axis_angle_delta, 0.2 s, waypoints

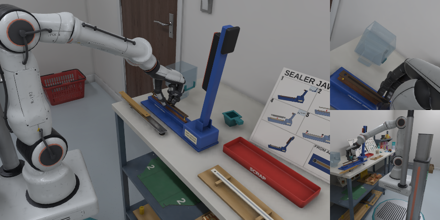R 567 169 73, 5 0 -100, 99 14 5, 11, tips 22 51 176, 33 83 178, 8 84 177, -14 61 80, -31 60 73. Base. Camera 98 -782 670, 37 77 -52, 90 -43 1

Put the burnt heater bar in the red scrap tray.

position: -0.2 -0.1 2.2; gripper: 0.0; thumb: 0.1 1.3 -0.4; index: -0.1 -0.7 -0.2; middle: 0.0 -0.5 -0.2; ring: 0.0 0.0 -0.1; little: 0.1 0.0 0.0
base: 0.0 0.0 0.0
